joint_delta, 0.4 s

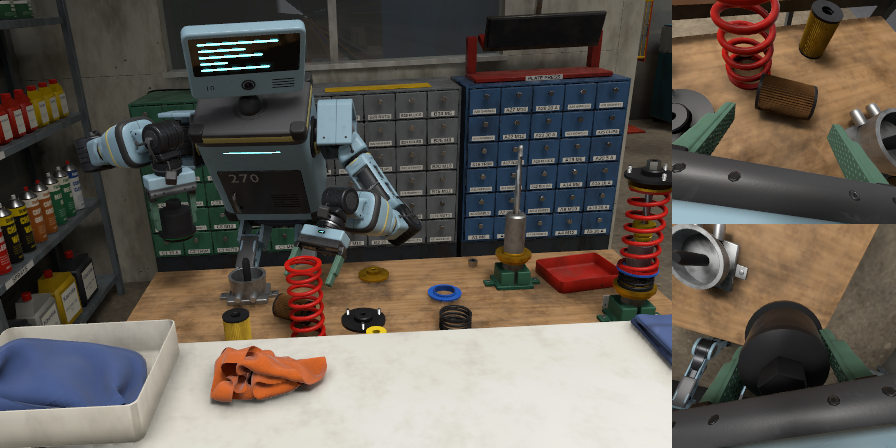R joints 132 23 -79 86 95 -104 -155, 557 -104 197, 0 -1 -100, 63 -77 1, 77. L joints 66 35 -21 115 -140 75 12, 620 224 80, 70 -31 -65, -41 -91 0, 103. Torso joints 270. Base. Camera 1809 442 683, -92 -12 -37, -10 99 -5

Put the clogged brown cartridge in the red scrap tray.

R500500500500500500500490 L521459465412478449465497 B500500500
